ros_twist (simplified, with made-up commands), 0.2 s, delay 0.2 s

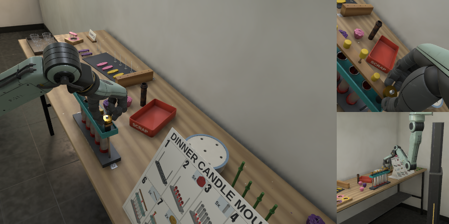R 455 -304 206, 0 0 -100, 99 -10 0, 21, tips 19 34 149, 31 74 150, 8 76 150, -13 48 79. Base. Camera 41 -715 689, 71 35 -61, 52 -85 11

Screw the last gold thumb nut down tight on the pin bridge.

twist: {linear: {x: -0.001, y: 0.001, z: -0.001}, angular: {x: 0.01, y: 0.04, z: -1.30}}
gripper: {position: 0.004}
thumb: {thumb_x: -0.001, thumb_y: -0.002, thumb_z: 0.003}
index: {index_x: 0.000, index_y: -0.005, index_z: 0.000}
middle: {middle_x: 0.000, middle_y: 0.000, middle_z: 0.000}
ring: {ring_x: 0.000, ring_y: 0.000, ring_z: -0.011}
cmd_vel: {linear: {x: 0.000, y: 0.000}, angular: {z: 0.00}}
